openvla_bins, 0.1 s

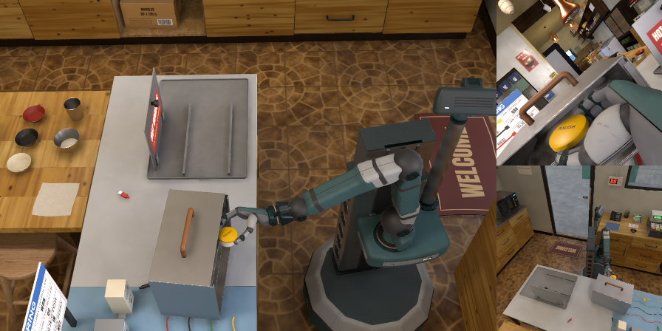R -60 211 1788, -64 67 -38, -77 -51 38, 49, tips 15 13 124, 21 79 125, 3 74 125. Base. Camera 1775, -3 -60 -80

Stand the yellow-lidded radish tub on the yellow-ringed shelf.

116 129 128 128 128 128 91 128 128 128 128 128 128 128 128 128 128 128 128
